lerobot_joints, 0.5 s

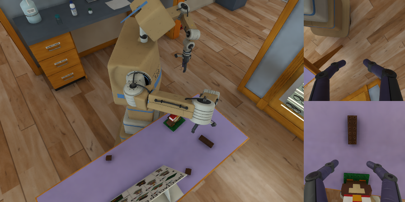R joints 99 18 -123 97 -59 4 -66, 383 -188 823, -1 0 -100, -58 -81 1, 71, tips 0 -49 146, 0 39 147. L joints 85 59 -108 124 -72 -16 70, 280 344 806, 0 0 -100, -13 99 0, 43, tips 0 31 146, 0 -29 147. Torso joints 491. Base. Camera 162 -796 1861, -7 59 -80, 99 14 2
{"right_j1.pos": 99.5, "right_j2.pos": 18.0, "right_j3.pos": -122.6, "right_j4.pos": 97.5, "right_j5.pos": -59.2, "right_j6.pos": 4.4, "right_j7.pos": -66.0, "right_grip.pos": 56, "right_thumb_x.pos": 0.0, "right_thumb_y.pos": -48.7, "right_thumb_z.pos": 146.1, "right_index_x.pos": 0.0, "right_index_y.pos": 38.9, "right_index_z.pos": 146.6, "left_j1.pos": 85.0, "left_j2.pos": 58.9, "left_j3.pos": -107.6, "left_j4.pos": 123.9, "left_j5.pos": -72.0, "left_j6.pos": -15.6, "left_j7.pos": 70.3, "left_grip.pos": 34, "left_thumb_x.pos": 0.0, "left_thumb_y.pos": 30.5, "left_thumb_z.pos": 146.0, "left_index_x.pos": 0.0, "left_index_y.pos": -29.4, "left_index_z.pos": 146.7, "t1.pos": 491.1, "forward.pos": 0.0, "left.pos": 0.0, "turn_left.pos": 0.0}

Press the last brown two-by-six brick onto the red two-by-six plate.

{"right_j1.pos": 91.6, "right_j2.pos": 15.0, "right_j3.pos": -127.2, "right_j4.pos": 69.8, "right_j5.pos": -54.3, "right_j6.pos": 12.0, "right_j7.pos": -87.7, "right_grip.pos": 40, "right_thumb_x.pos": 0.0, "right_thumb_y.pos": -37.2, "right_thumb_z.pos": 146.1, "right_index_x.pos": 0.0, "right_index_y.pos": 32.0, "right_index_z.pos": 146.7, "left_j1.pos": 85.2, "left_j2.pos": 59.0, "left_j3.pos": -107.6, "left_j4.pos": 124.1, "left_j5.pos": -72.2, "left_j6.pos": -15.4, "left_j7.pos": 70.4, "left_grip.pos": 35, "left_thumb_x.pos": 0.0, "left_thumb_y.pos": 31.0, "left_thumb_z.pos": 145.7, "left_index_x.pos": 0.0, "left_index_y.pos": -29.8, "left_index_z.pos": 146.7, "t1.pos": 490.3, "forward.pos": -0.1, "left.pos": -0.2, "turn_left.pos": 0.0}
